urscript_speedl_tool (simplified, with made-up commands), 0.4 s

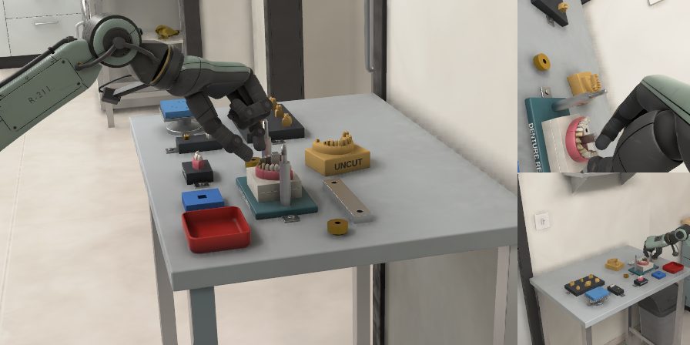R -29 400 1228, 50 84 -20, 64 -20 74, 2, tips 20 40 148, 21 71 150, 8 52 89, -13 48 79. Camera 495, -1 34 94, 100 4 0

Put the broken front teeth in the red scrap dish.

speedl(in_tool([-0.002, 0.007, 0.019, -0.06, -0.06, -0.07]), a=5)
rq_move(245)
set_thumb([0.000, -0.010, 0.005])
set_index([-0.002, 0.015, 0.003])
set_middle([0.003, 0.000, 0.001])
set_ring([0.000, 0.000, 0.003])
